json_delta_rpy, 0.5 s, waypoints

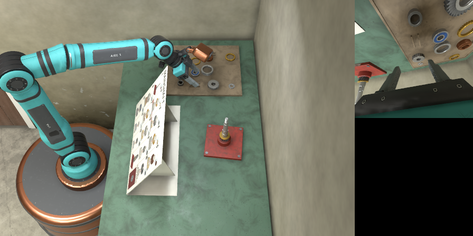R 640 196 91, 63 -2 -78, 2 100 0, 72. Base. Camera 653 -892 1399, -5 55 -83, 100 4 -4

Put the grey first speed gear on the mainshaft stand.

{"arm": {"position": {"x": -90.6, "y": 104.6, "z": -23.1}, "rotation": {"roll": 0.6, "pitch": 0.0, "yaw": 32.9}}, "base": {"forward": -0.1, "left": 0.0, "turn_left": 0.0}}
